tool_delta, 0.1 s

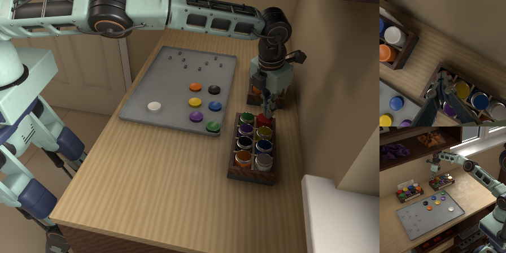R 250 543 645, 20 97 12, 55 -1 -84, 0. Base. Camera 637, 2 69 73, 100 -3 0

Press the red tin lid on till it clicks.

R499500505 B500500500
